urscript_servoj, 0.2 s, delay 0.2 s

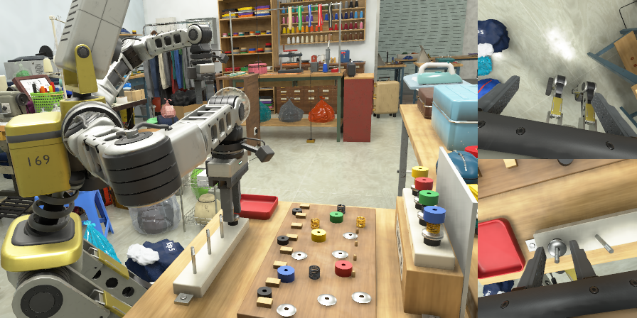R joints 118 85 -109 136 -82 95 -88, 289 -305 50, 0 0 -100, -65 -76 0, 37. L joints 135 44 -110 99 123 -97 52, 404 199 212, 0 0 -100, 0 -100 0, 110. Torso joints 283. Base. Camera 32 -1014 377, 35 89 -27, 92 -38 -6
servoj([2.0588, 1.4750, -1.8967, 2.3748, -1.4255, 1.6497, -1.5332]) # right
rq_move(170) # right
servoj([2.3583, 0.7600, -1.9254, 1.7361, 2.1497, -1.6958, 0.9115]) # left
rq_move(0) # left
set_torso([0.283])
set_base([0.000, 0.000, 0.0000])

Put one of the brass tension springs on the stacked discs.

servoj([2.0749, 1.4704, -1.8752, 2.3688, -1.3972, 1.6732, -1.5313]) # right
rq_move(158) # right
set_base([0.000, 0.000, 0.0003])
